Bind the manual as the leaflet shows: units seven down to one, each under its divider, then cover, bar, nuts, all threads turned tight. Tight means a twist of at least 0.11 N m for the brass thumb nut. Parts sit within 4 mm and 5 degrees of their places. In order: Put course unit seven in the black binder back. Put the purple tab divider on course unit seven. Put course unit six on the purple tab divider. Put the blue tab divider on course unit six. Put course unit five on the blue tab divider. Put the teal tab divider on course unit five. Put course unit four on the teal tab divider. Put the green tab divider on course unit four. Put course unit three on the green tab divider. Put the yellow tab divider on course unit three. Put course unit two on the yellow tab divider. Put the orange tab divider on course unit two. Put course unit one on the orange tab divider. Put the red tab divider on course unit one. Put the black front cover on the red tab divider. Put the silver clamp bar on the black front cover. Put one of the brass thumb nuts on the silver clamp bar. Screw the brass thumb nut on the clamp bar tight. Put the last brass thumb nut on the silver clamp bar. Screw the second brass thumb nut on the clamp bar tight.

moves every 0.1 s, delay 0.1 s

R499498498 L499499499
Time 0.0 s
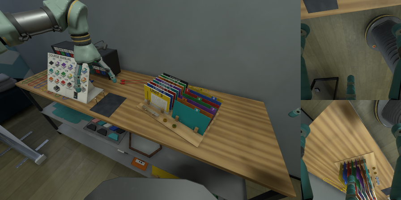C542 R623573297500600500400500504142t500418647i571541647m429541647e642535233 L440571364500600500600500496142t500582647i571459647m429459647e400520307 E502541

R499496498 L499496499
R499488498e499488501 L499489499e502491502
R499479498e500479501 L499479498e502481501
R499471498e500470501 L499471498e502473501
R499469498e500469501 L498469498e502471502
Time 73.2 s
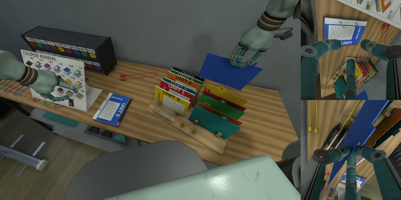C553 R584573356502599517454516413000t500493646i505504645m496504646e626546297 L408603343526589537455477586040t500528647i524486646m476486646e361556259 E487552

R423489515512482506500
R422490511511483507500
R422492507510484509500
R422493503508485510500
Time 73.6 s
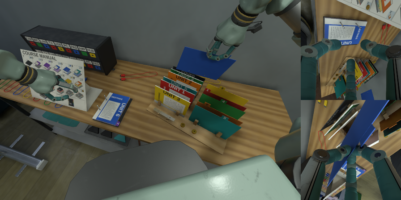C553 R559570361492596528470525408000t500493646i505504645m496504646e617546308 L408603343526589537455477586040t500528647i524486646m476486646e361556258 E487552

R422495499507485511500
R422497495506486513500
R422499492505487514500
R423500489502489516500
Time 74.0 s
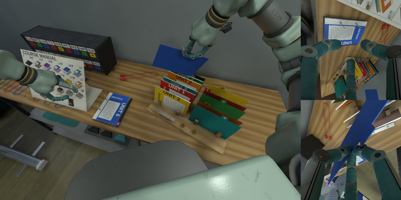C553 R534569362476591533482529406000t500493646i505504645m496504646e606550319 L408603343526589537455477586040t500528647i524486646m476486646e361556258 E487552

R423502487500490518500e455533524
R424504484497491520500e452538521
R425507482495493522500e450544517
R428509481491495523500e452551511
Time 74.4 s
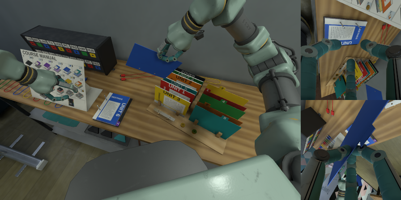C553 R509570358455585529487526404000t500493646i505504645m496504646e592559327 L408603343526589537455477586040t500528647i524486646m476486646e361556258 E487552

R430511480488497525500
R434513480484500526500
R438515481482502526500
R445516483479504525500
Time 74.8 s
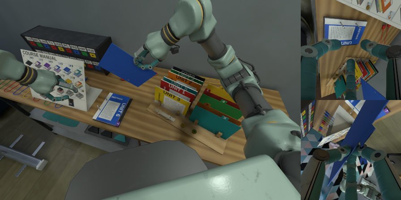C553 R486573352433573517485509402000t500493646i505504645m496504646e577575330 L408603343526589537455477586040t500528647i524486646m476486646e361556258 E487552

R451518486478506524500
R459519489476508523500
R464521492475509522500
R470522495474510520500
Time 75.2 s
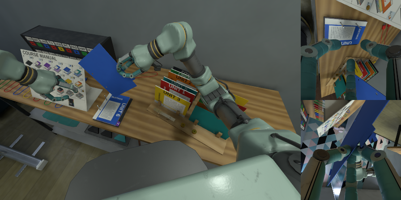C553 R469579348417556506480481404000t500493646i505504645m496504646e564594325 L408603343526589537455477586040t500528647i524486646m476486646e361556258 E487552

R475525496474511519500e466553461
R480528499474512518500
R484531500473513517500
R487533502473513516500
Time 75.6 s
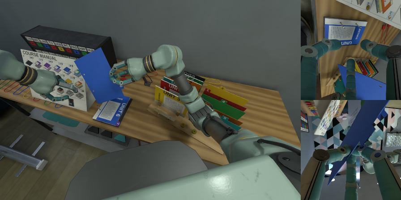C553 R460587347408538503477450417000t500493646i505504645m496504646e553611313 L408603343526589537455477586040t500528647i524486646m476486646e361556258 E487552

R490534502472513515500
R492536502472514514500
R495539501472515513500
R499544500472515512500
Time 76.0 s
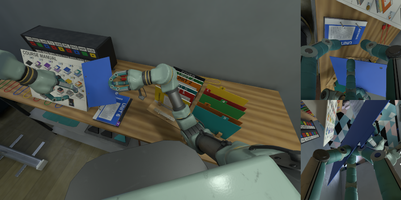C553 R457598348403524507477423440000t500493646i505504645m496504646e545624298 L408603343526589537455477586040t500528647i524486646m476486646e361556258 E487552

R502547500472516511500
R505550499472516510500
R506549499473516509500
R506536498481512507500
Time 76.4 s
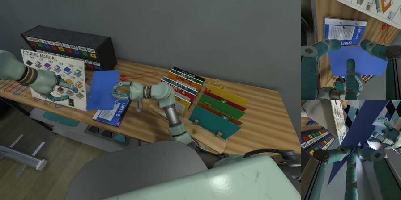C553 R457613349403516518479407471000t500493646i505504645m496504646e539633281 L408603343526589537455477586040t500528647i524486646m476486646e362556259 E487552

R504520498489507504500
hold
hold
hold
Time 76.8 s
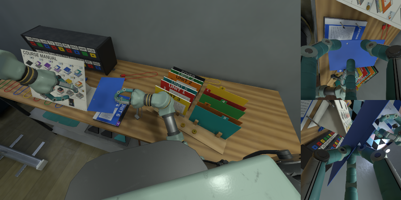C553 R458620349404514524482403485000t500493646i505504645m496504646e536636272 L408603344526589537455477586040t500528647i524486646m476486646e362556259 E487552

hold
hold
hold
R502497500
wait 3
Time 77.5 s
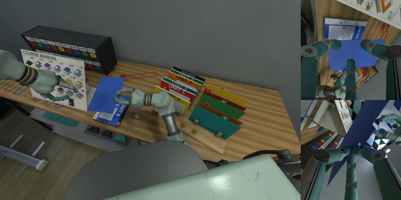C553 R458620349404514524482403485000t500493646i505504645m496504646e536636272 L408603343526589537455477586040t500528647i524486646m476486646e362556259 E487552

hold
R502502499499501501500
hold
hold
hold
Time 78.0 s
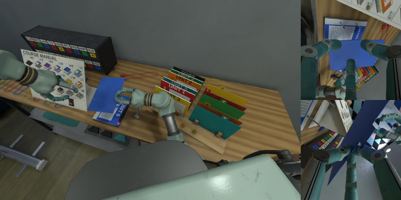C553 R458620349404514524482403486000t500493646i505504645m496504646e536636271 L408603343526589537455477586040t500528647i524486646m476486646e362556259 E487552

hold
R501499499
hold
R501500499
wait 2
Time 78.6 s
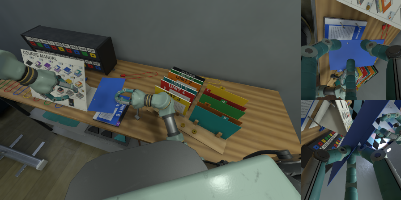C553 R458621349404514525483402486000t500493646i505504645m496504646e536636271 L408603343526589537455477586040t500528647i524486646m476486646e362556259 E487552

hold
R501499499
R501500499499500500500
hold
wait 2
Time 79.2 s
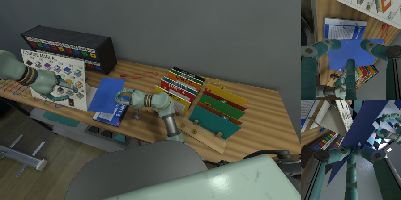C553 R458621349404514524483402487000t500493646i505504645m496504646e536636271 L408603343526589537455477586040t500528647i524486646m476486646e362556259 E487552

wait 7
R498498500500500501500e503499505
R493496500499499502500e507499510
R487495501497499503500e513498515
R487495500496499504500e522497519
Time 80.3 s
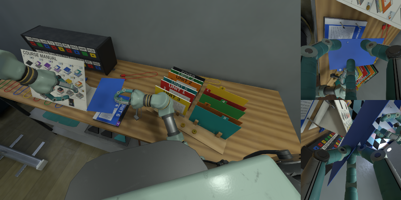C553 R457621349404513524483402487000t500493646i505504645m496504646e536636272 L408603343526589537455477586040t500528647i524486646m476486646e362556259 E487552

R489497498495500505500e532496521
R494501496495501505500e540495521
R499506495495502505500e545494521
R504511495495503505500e546492520
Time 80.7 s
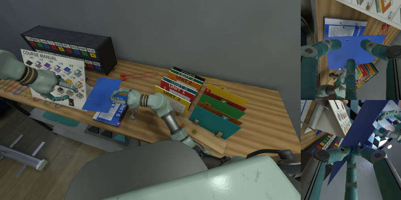C553 R453621349403510523488401493000t500493646i505504645m496504646e545635277 L408603343526589537455477586040t500528647i524486646m476486646e362556259 E487552

R508517497495504505500e545491518
R512521499495505505500e541491515
R514522501496505504500e534491512
R515520502496505503500e526493508
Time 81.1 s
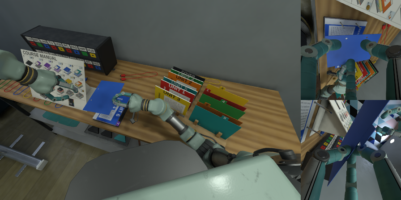C553 R455626348404506527493400499000t500493646i505504645m496504646e560633283 L408603343526589537455477586040t500528647i524486646m476486646e361556259 E487552

R513516502498504502500e518494505
R510511501498503502500e511496503
R506505500499502501500e505498502
hold
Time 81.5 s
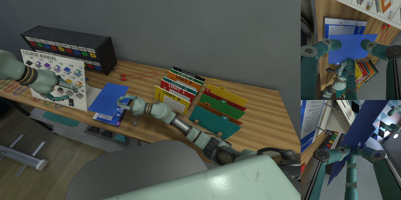C553 R458631349405505531496400502000t500493646i505504645m496504646e567631284 L408603343526589537455477586040t500528647i524486646m476486646e361556258 E487552

hold
R501499499
hold
hold
R501504499
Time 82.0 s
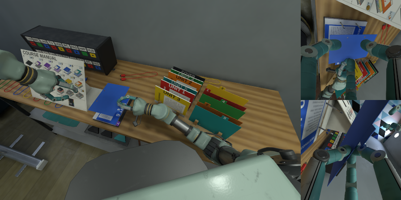C553 R459632349405505532496400502000t500493646i505504645m496504646e568631284 L408603343526589537455477586040t500528647i524486646m476486646e361556258 E487552

R501509499
R501514499
R501515499501500501500
R501511499
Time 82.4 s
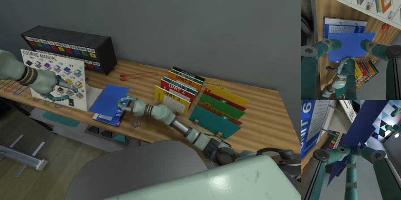C553 R459635349405505531496400502000t500493646i505504645m496504646e567631283 L408603343526589537455477586040t500528647i524486646m476486646e361556259 E487552

hold
hold
hold
hold
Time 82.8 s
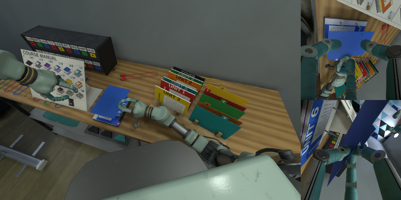C553 R459638349405504532497400502000t500493646i505504645m496504646e565633281 L408603343526589537455477586040t500528647i524486646m476486646e361556259 E487552

R498503500
R494507501
R492510502
R491511502
R495510501
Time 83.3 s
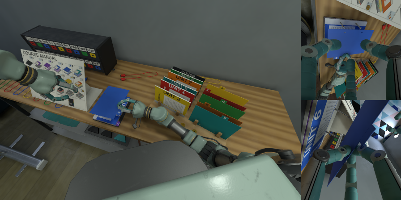C553 R457640350405504532497400502000t500493646i505504645m496504646e563633281 L408603343526589537455477586040t500528647i524486646m476486646e361556259 E487552

R498508500
R501505500
R501502501
R500501501
